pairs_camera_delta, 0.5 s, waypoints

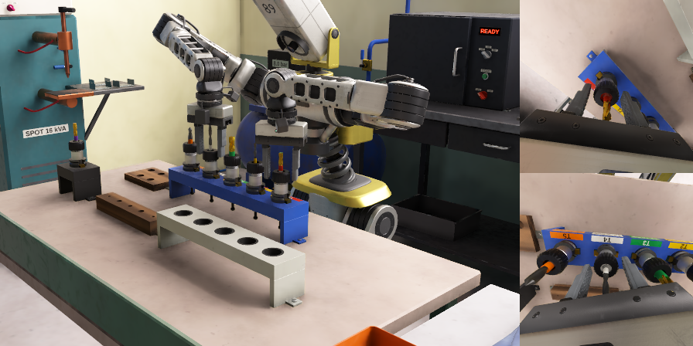R -128 -58 1654, 0 96 28, 87 14 -48, 54. L 49 2 1467, 0 96 28, -97 -7 24, 54. Base. Camera 561, 0 -96 -28

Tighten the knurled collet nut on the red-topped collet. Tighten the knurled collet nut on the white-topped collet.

R: position x=-1 y=+0 z=+0 rotation rx=+0.0 ry=-57.4 rz=-16.6 | L: position x=+0 y=+0 z=+0 rotation rx=+0.0 ry=-56.8 rz=-16.6 | base forward=+0 left=+0 turn_left=+0.0
